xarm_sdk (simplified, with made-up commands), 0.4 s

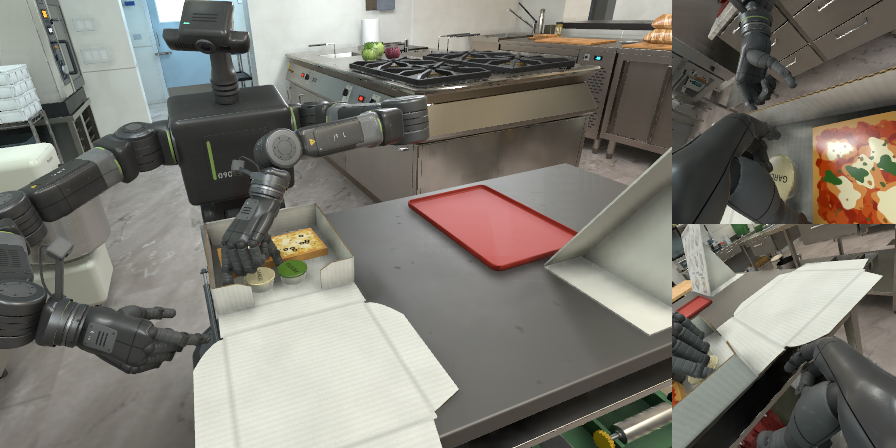R 597 -172 851, -47 71 -52, 86 51 -7, 51, tips 15 2 124, 15 92 125, 6 44 74, -10 40 66, -22 39 60. L 533 -47 870, 13 8 -99, -53 85 0, 71, tips 15 12 123, 16 -106 124, 6 -43 74, -10 -41 66, -22 -39 59. Base. Camera 1168 -99 1279, -85 28 -46, 34 94 -6
right.set_servo_cartesian([596.8, -172.4, 850.5, -172.0, -58.5, 114.0])
right.set_gripper_position(450)
right.move_thumb(14.9, 1.8, 124.1)
right.move_index(15.0, 91.8, 125.2)
right.move_middle(6.2, 43.6, 74.0)
right.move_ring(-9.8, 40.2, 65.8)
right.move_little(-21.7, 39.0, 59.6)
left.set_servo_cartesian([532.5, -47.0, 869.9, -179.9, 9.0, -148.1])
left.set_gripper_position(631)
left.move_thumb(15.2, 11.8, 122.9)
left.move_index(15.7, -105.6, 123.8)
left.move_middle(6.3, -43.2, 74.1)
left.move_ring(-9.8, -40.6, 65.9)
left.move_little(-21.6, -38.8, 59.4)
base.move(0.0, 0.0, 0.0)

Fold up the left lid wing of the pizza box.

right.set_servo_cartesian([604.0, -159.4, 843.1, -172.0, -58.6, 115.0])
right.set_gripper_position(449)
right.move_thumb(15.5, 1.4, 124.0)
right.move_index(14.9, 91.9, 125.2)
right.move_middle(6.2, 43.6, 74.6)
right.move_ring(-9.9, 40.2, 66.2)
right.move_little(-21.4, 39.1, 60.0)
left.set_servo_cartesian([537.0, -52.6, 867.4, -180.0, 9.0, -147.7])
left.set_gripper_position(633)
left.move_thumb(15.4, 12.1, 122.9)
left.move_index(14.9, -105.9, 123.5)
left.move_middle(6.3, -43.2, 74.2)
left.move_ring(-9.8, -40.7, 65.4)
left.move_little(-21.4, -38.8, 59.5)
base.move(-0.1, 0.1, 0.0)
